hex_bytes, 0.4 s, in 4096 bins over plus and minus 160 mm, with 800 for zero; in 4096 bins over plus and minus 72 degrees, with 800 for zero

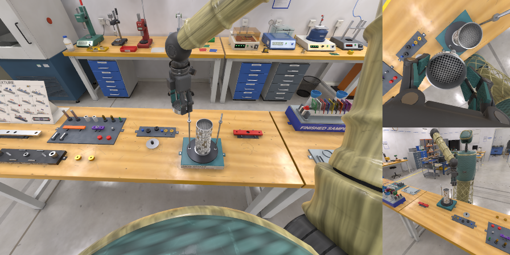R -43 405 524, -1 100 0, 52 0 -86, 79. Base. Head -15 46. Camera 782, 0 72 69, 100 0 0

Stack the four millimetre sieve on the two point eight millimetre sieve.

B77A1180A800800800651800800800800800
